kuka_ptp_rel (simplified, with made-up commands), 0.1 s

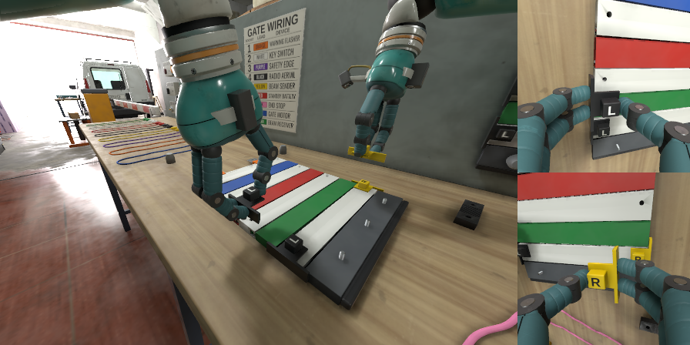R joints 83 54 -57 79 -80 97 -91, 514 -187 964, -18 20 -96, 66 -70 -27, 24, tips 0 -21 146, 12 20 146, -12 21 146. L joints 82 42 -64 117 -109 85 42, 413 14 929, 19 -19 -96, 66 -71 26, 24, tips 0 21 145, 12 -20 146, -12 -20 146. Torso joints 471. Base. Head 0 24. Camera 200 0 1057, 91 0 -41, 0 -100 0

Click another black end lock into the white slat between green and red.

R: GRIP(9.4)
L: PTP_REL {A1 -0.52, A2 -0.25, A3 -0.48, A4 -0.12, A5 -0.80, A6 -0.40, A7 0.04}
L: GRIP(9.6)
